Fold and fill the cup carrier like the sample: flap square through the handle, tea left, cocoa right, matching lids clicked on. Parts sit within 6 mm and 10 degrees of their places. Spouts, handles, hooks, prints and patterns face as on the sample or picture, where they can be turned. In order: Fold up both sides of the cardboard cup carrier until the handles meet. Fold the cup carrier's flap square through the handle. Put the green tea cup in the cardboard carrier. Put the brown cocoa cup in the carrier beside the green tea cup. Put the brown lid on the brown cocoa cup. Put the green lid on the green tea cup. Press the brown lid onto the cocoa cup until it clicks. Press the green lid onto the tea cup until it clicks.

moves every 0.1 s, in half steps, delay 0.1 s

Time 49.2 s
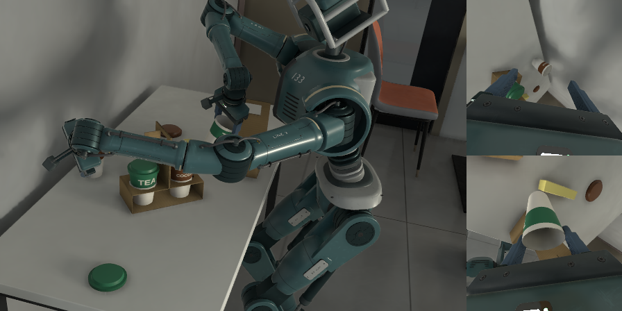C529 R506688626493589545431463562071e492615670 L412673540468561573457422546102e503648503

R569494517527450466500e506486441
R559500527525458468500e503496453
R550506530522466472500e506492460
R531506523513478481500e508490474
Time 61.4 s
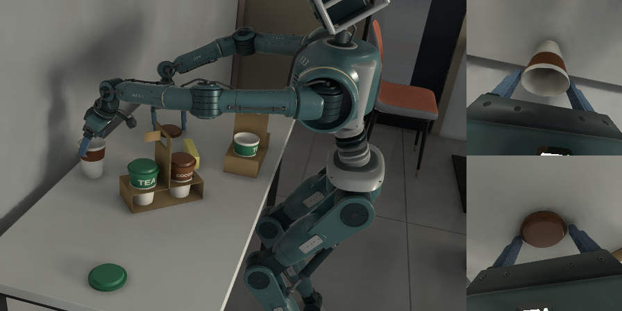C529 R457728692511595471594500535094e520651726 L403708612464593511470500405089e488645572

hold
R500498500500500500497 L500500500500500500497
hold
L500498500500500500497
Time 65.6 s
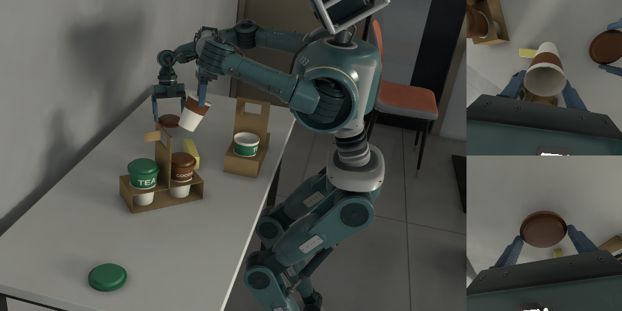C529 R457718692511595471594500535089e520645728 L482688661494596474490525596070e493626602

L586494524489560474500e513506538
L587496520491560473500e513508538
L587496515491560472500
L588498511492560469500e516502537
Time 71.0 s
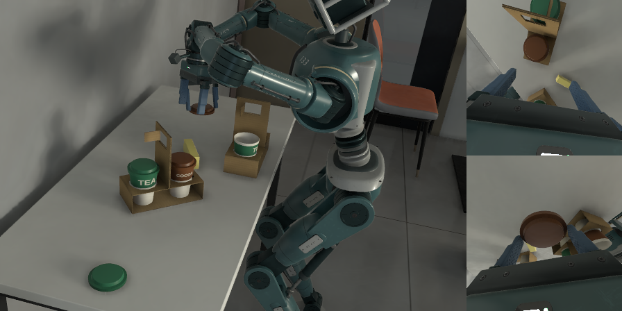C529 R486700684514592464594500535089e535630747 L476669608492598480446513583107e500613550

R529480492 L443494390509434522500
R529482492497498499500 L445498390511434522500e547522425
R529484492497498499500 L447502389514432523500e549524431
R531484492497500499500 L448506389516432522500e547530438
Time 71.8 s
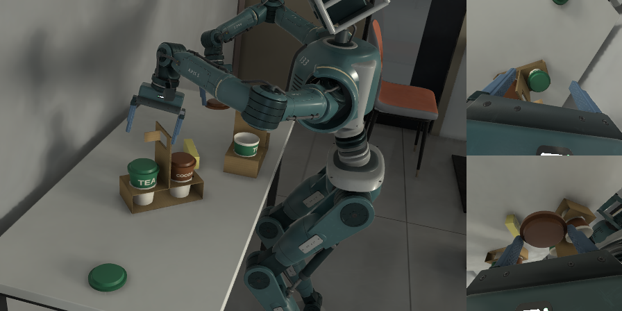C529 R499693680516591461593499536089e542626752 L453671560479597486402478496107e520625520

R534488489497498499500 L457532390521434518500e536534469
R536492488497498499500 L460538391521434518500e534530474
R537492486497500497500 L463546394523434518500e527526480
R541494484 L466554397525434517500
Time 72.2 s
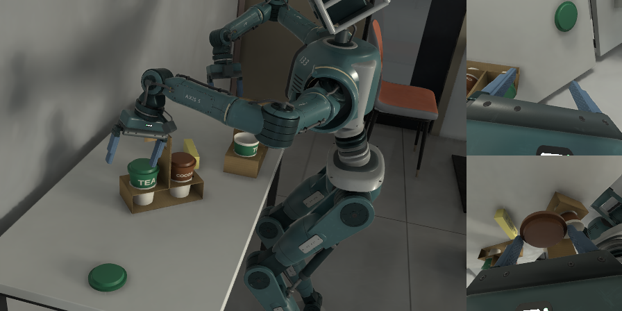C529 R507691677517590460593499537089e546625754 L444679536472595489421471447107e527632514

R542498482497500499500 L469562401525434517500
R542500482 L473570406527436517500
R544502479497500499500 L477578413528438514500
R546506479497498499500 L482588422528440514500
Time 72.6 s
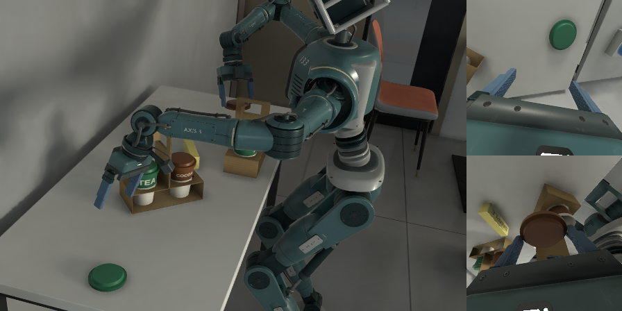C529 R516690673517589458593499536089e549625756 L438693515466594492459478411107e531637511

R547510476497498499500 L486596433525444513500
R545512477 L493596446523450511500
R539512479497500499500 L495588460520458510500e485516507
R528510484 L498566473515472508500e483512506
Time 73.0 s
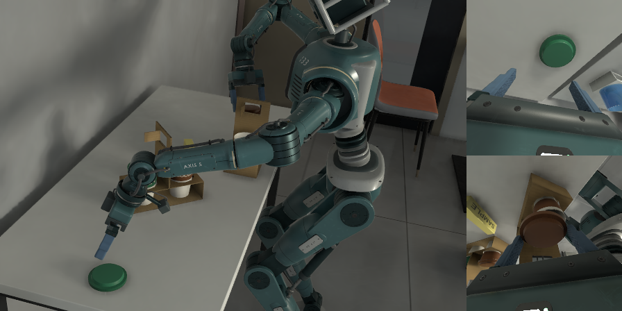C529 R525692668518588457593499537089e549625756 L436713500460592494499493400107e530642511

R518508492499500498500 L499542485509482503500e487508506
R509504497 L500520494504492501500e495504504
L500506500
hold
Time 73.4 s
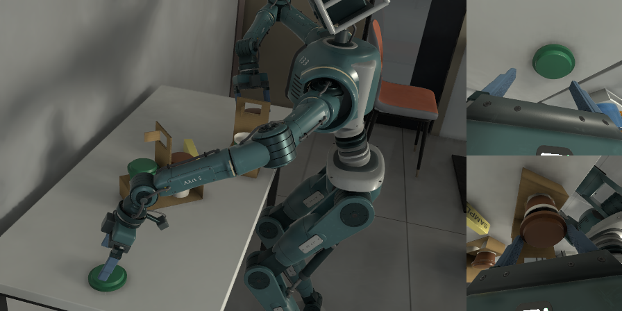C529 R529694666519588456593498537089e549625756 L436721497459591495511500401107e527644513

L501500502500500500500
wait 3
R500504500 L501504496500500500497
R500510500497500499500 L504508492500500500496
R498520501e499504503 L507516489
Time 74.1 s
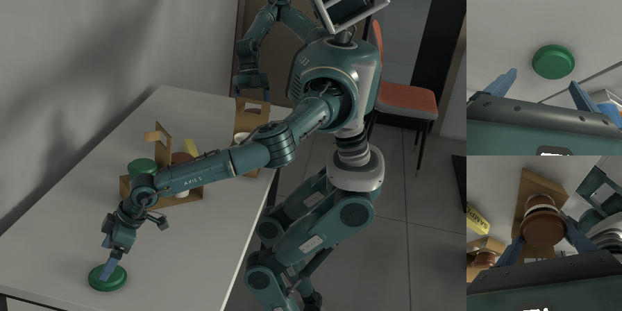C529 R529694666519588456593499537089e549625756 L436721497459591495511500401105e527644513

R498524501497500497500 L508524487500500500497
R502522499497500499500 L506530487
R503516497 L503528495500500500497
R503508495 L501520497
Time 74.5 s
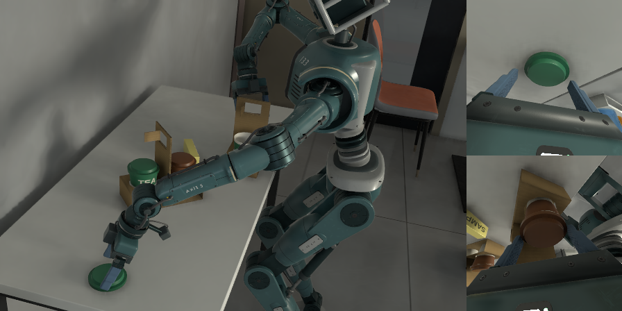C529 R529699666520587454593498537089e548627756 L438726494459591495511500401097e527646513

R504504492503500501500 L500510500500500500497
R504506492507500502500 L500504500
R503508495512500504500 L500500500500500500497
R501510496520500508500
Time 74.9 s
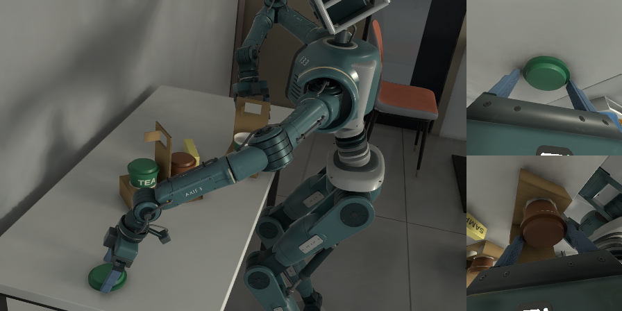C529 R529700665519588457593498537089e546627755 L438728494459591495511500401091e526647514

R499510498522500510500 L500500500500500500497
R500508500517500507500
R500506500512500504500 L500500500500500500497
hold
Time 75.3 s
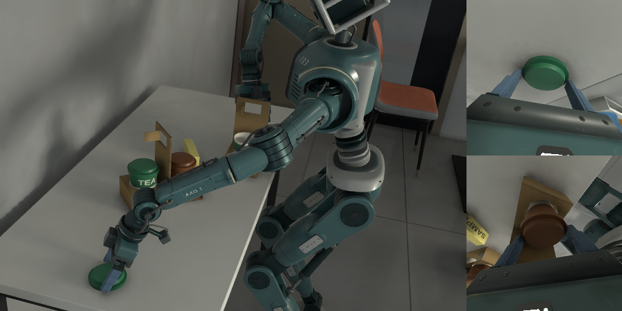C529 R529702664514594469593498537089e540621748 L438728494459591495511500401089e526647514

hold
L500500500500500500496
L500502500500500500509
R500502500500500500508
hold
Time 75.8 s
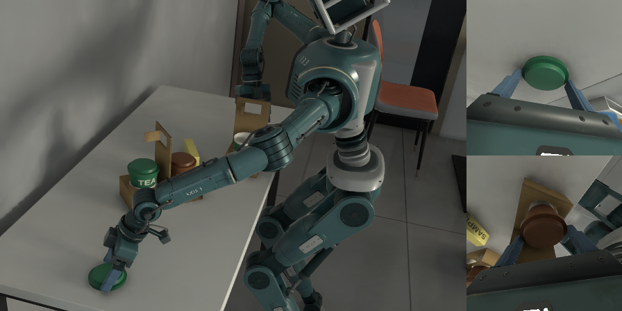C529 R529702664513595471593498537089e539620747 L438728494459591495511500401088e526647514

hold
hold
R500498500
R502488499
R502476499499500503500
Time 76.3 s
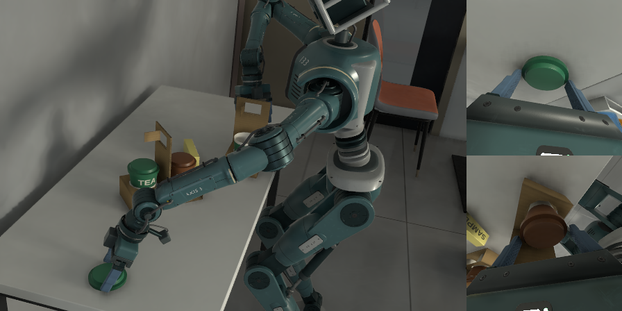C529 R530702665513595471593498537097e539620747 L438728494459591495511500401088e526647514

R502472499
R502476499
hold
R499496498
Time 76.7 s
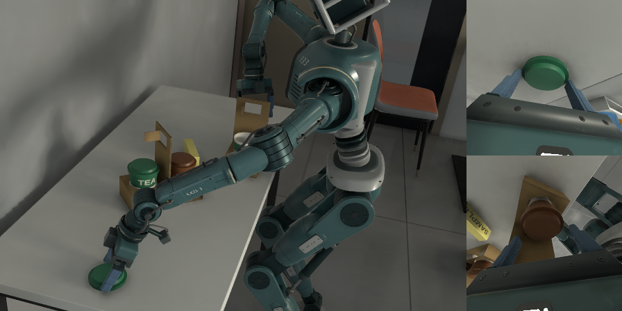C529 R530697664512595471593500537097e542618748 L438728494459591495511500401088e526647514

hold
hold
R500500500501500502460
R500500500501500502460
R500500500500500500460
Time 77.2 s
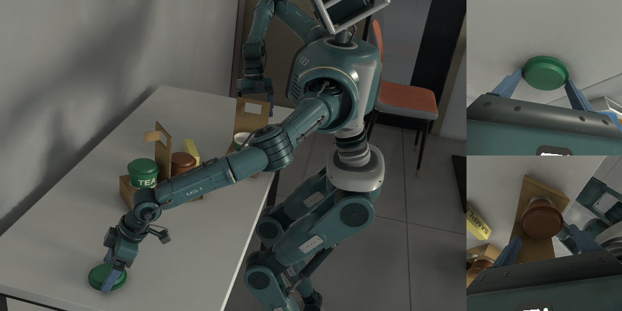C529 R530697664512595471593500537093e542617748 L438728494459591495511500401088e526647514

R500500500500500500462
hold
hold
hold
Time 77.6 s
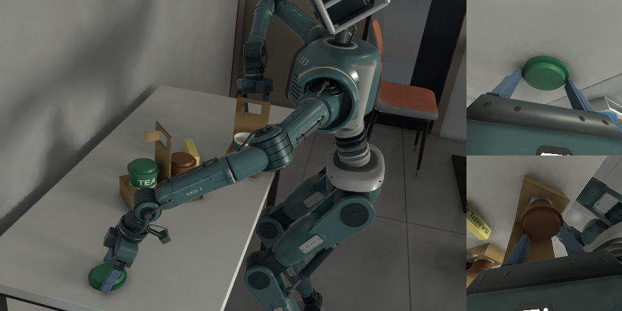C529 R530697664511595471593500537057e542617748 L438728494459591495511500401088e526647514

hold
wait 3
R498502501
R498504501
R499510498
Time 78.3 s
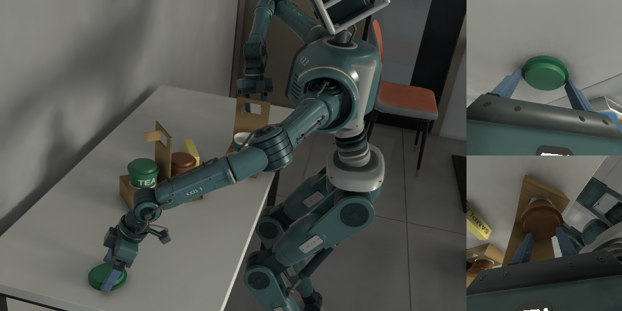C529 R530697664511595471593500537046e542617748 L438728494459591495511500401088e526647514

R499514498
R500516500
R500516500
R503520501
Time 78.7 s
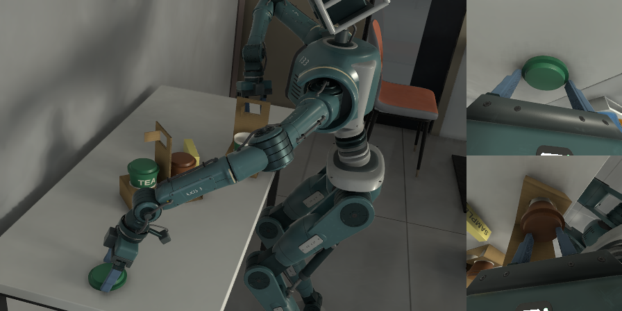C529 R530699664511595471593501537046e541618748 L438728494459591495511500401088e526647514

R503526501
R501528502
R501530502
R501530502501500497500
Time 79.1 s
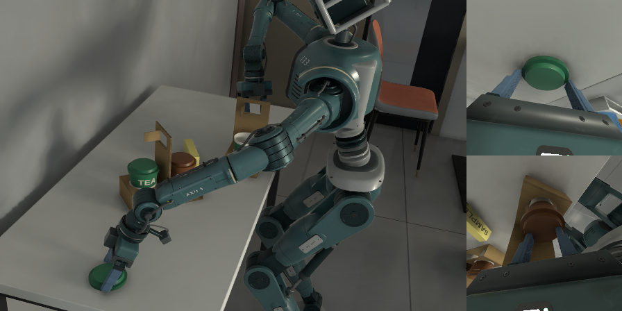C529 R530699664511595470593501537046e541619748 L438728494459591495511500401089e526647514

hold
hold
R503524501501500497540 L498496501
R501516502501500497540 L498490501
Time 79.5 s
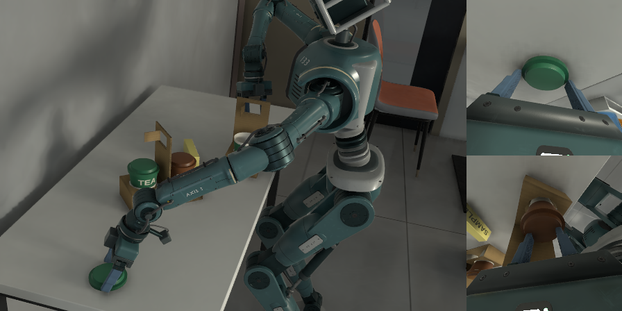C529 R530699664511595470593501537046e541619748 L438728494459591495511500401088e526647514

R501502508502500499540 L498478501
R496488514502500499540 L498468501
R492476521499500498533 L499454503499504498500
R490470528 L500442506499510496500
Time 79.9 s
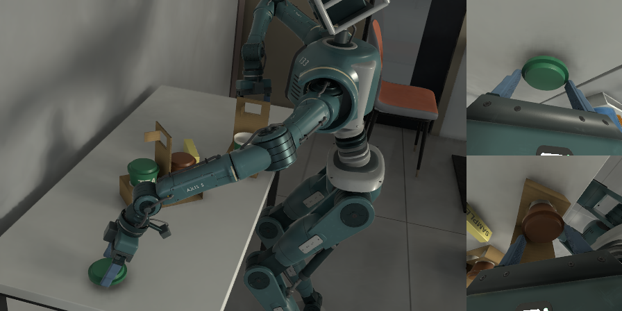C529 R529697666512595471593500537082e542619749 L438723495459591495511500401088e528646513

R493476530 L503428516497520492500
R496484525 L506418523496532489500
R498492520 L508410529496542487500
R499494517e518492509 L510404537495548485500e496472506
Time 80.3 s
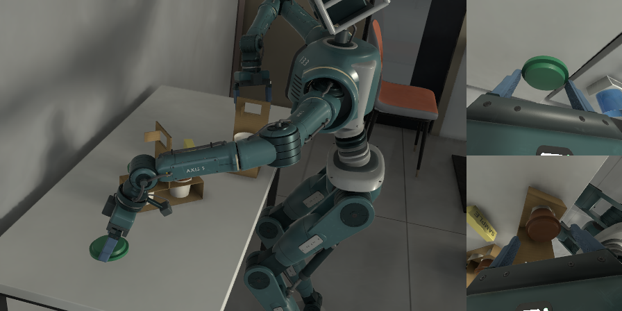C529 R528693671512595470593500537102e549619754 L438710497463593499497498400088e530642511

R501494515e515494508 L514402544495552485500
R502494514 L518404549498556486500
R505494515 L523410556501558485500
R503492516 L528414560503560484500
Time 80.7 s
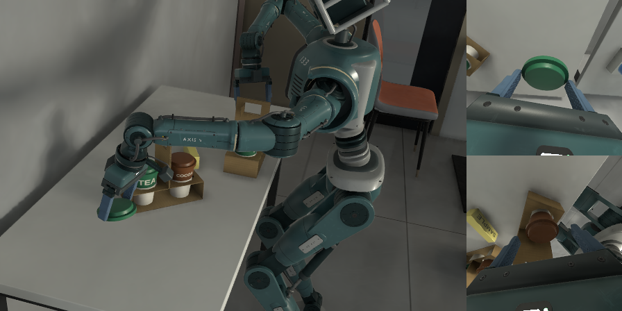C529 R528691675512595470593500537102e552618756 L442686508476597510454498411088e529637512

R503492516 L535422568504564488500
R502492518 L540430575507564489500
R504492520501500502500 L546442582510564491500
R504492520 L550452587513562494500
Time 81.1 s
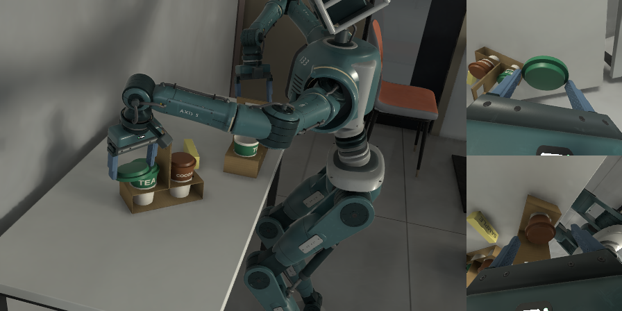C529 R529689679512595470593500536102e557619759 L449670523492598521419506441088e527632514

R504492520 L555466589513560496500e511490496
R502490518 L557476591516556497500
R502490518 L560488594516552497500
R502492518 L562500593516546497500
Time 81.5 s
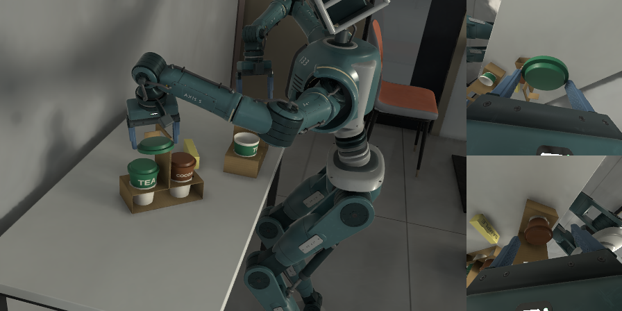C529 R530687683511595470593500536102e562620761 L461663542506595531402512482088e528631513

R504492518 L562508593516540499500
R503492516 L560512594517538501500
R503492516 L560520594517534501500
R501494515 L560524594517530501500
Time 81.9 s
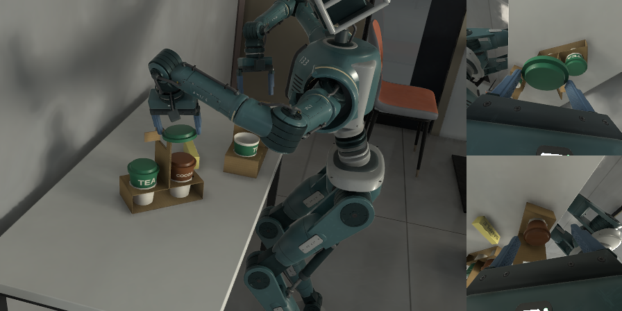C529 R530686687511595471593500536102e567622763 L475664562517591537402512514088e531633512

R502496512 L560528592515526499500
R501496508 L557530591513522500500e498502501
R501498504 L557534591513520502500e495496504
R501500502 L557534591513518502500
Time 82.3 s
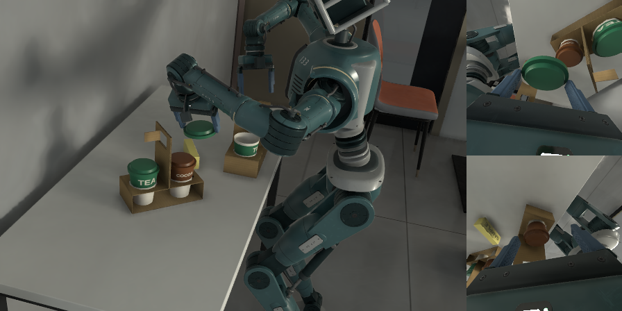C529 R531684689511595470593500536102e569623765 L487670581524588542407509534088e531635511

L557536591511514501500
L555538591508512499500
L555538591509512501500
L555538589509510501500
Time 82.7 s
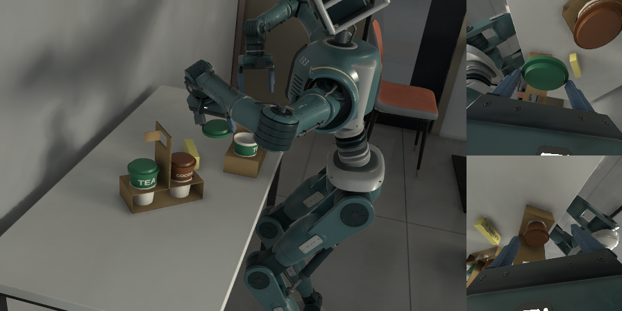C529 R531685689511595471593500536102e570623765 L499677600528585544411505546088e527634514

R500500500 L553540590508506499500e452488535
L553540590506504500500
L553540590504504501500
L553538590504502499500
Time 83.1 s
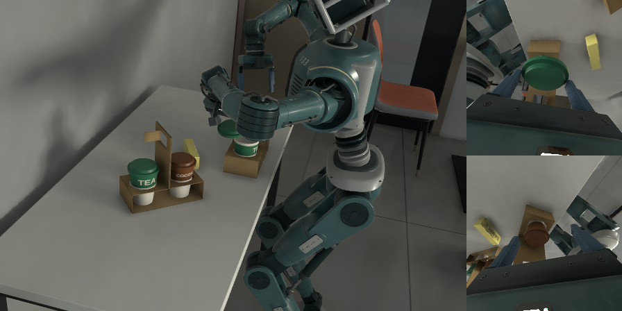C529 R531685689511595471593500536102e570622765 L509684617530584546414502551088e517632521

L546534582504502499500e438490569
L540528569
L527520550
L518512530
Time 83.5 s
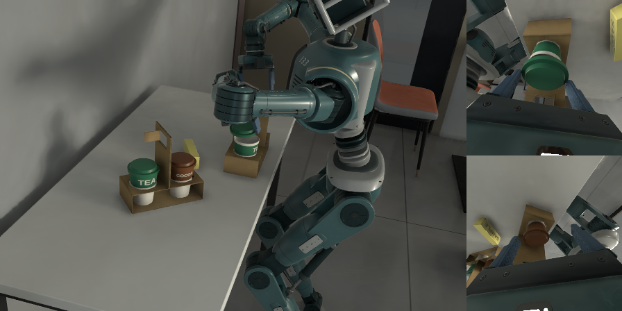C529 R531685689511595471593500536102e570623765 L519691633531583546416501554088e504630535

L509506514502500499500
hold
hold
hold
hold
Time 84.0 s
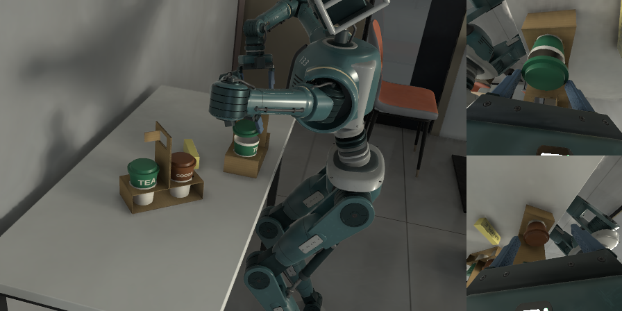C529 R531685689511595471593500536102e570623765 L522693637531583547416501554088e501630539

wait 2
L498504501
L497510499502500499500
L499520496503500497500
L501526496503498497500
L502522499
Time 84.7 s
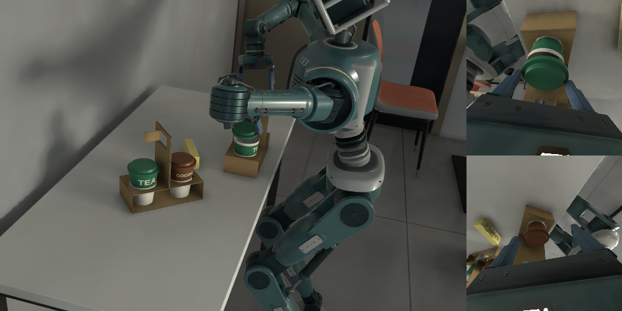C529 R531685689511595471593500536102e570623765 L521695637531582548416501554088e501632538

L503516501
L504510505
L504506507498500501500
L504506507493500504500
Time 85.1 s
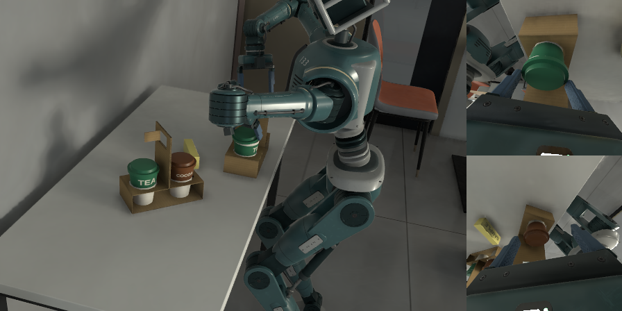C529 R531685689511595471593500536102e570623765 L522699637532581549415501553088e501634539

L502508506490500508500
L501510504484500509500e483466539
L503510501479500513500e481460551
L501508502483500512500e485472545
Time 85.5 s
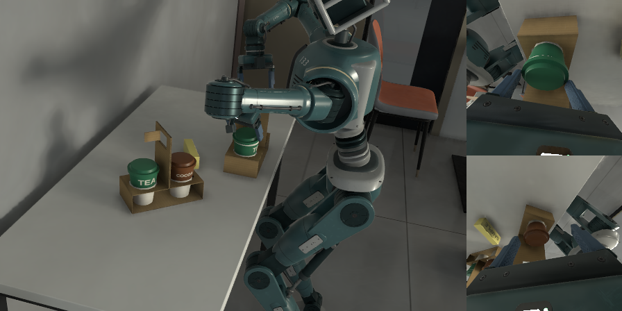C529 R531685689511595471593500536102e570623765 L523701639528586543415501553088e498630545

L500506500490500508500e493484530
L499504498494500502500
hold
hold
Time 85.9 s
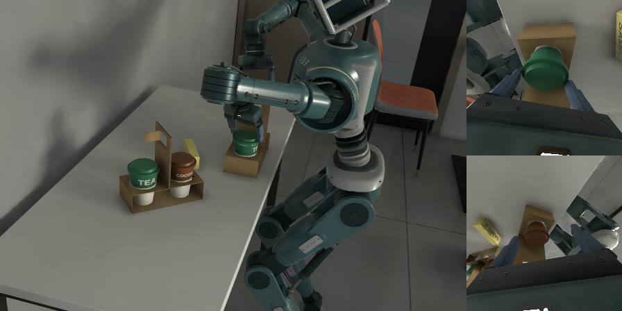C529 R531685689511595471593500536102e570623765 L523702639523591534415501553089e496626551

L500502500500500500510
L500500500500500500509
hold
hold
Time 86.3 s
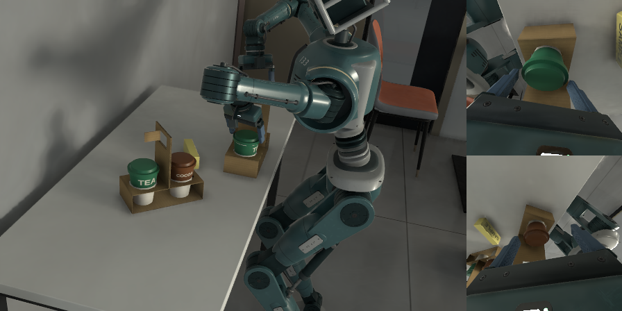C529 R531685689511595471593500536102e570623765 L523702639523591534415501553097e496626551

L501498502
L501488502
L503478501501500502500
L504476501
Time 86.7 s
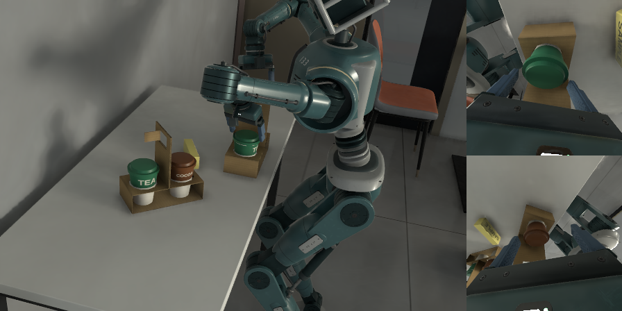C529 R531685689511595471593500536102e570623765 L523700639523591534415501553097e496625551

L503478501501500502500
L501486502
hold
hold
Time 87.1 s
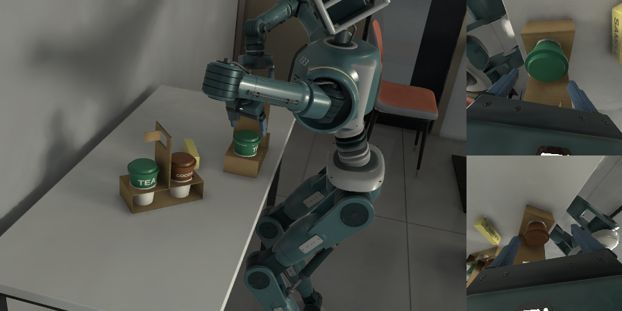C529 R531685689511595471593500536102e570623765 L523696639522591535415500553097e497623551

hold
L500500500500500500460
L500500500500500500460
L500500500500500500460
L500500500500500500461
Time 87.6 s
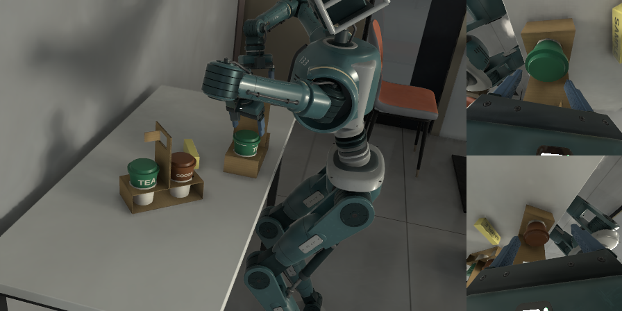C529 R531685689511595471593500536102e570623765 L523696639522591535415500553081e497623551

hold
hold
hold
hold
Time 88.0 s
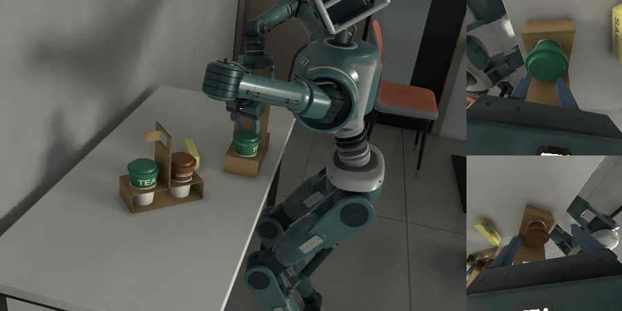C529 R531685689511595471593500536102e570623765 L523696639522591535415500553046e497623551

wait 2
L500502500
hold
L500506500
L500512500
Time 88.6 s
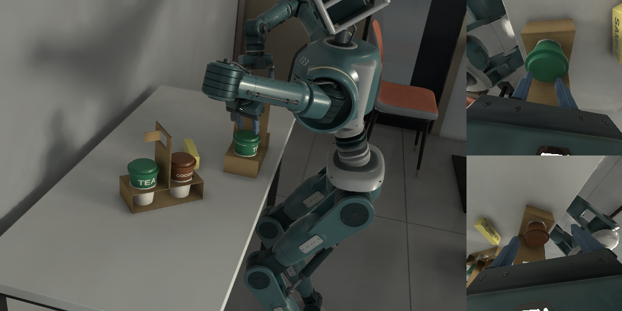C529 R531685689511595471593500536102e570623765 L523697639522591535415500553046e497623551

L500516500
L500516500
L500516500
L499522498
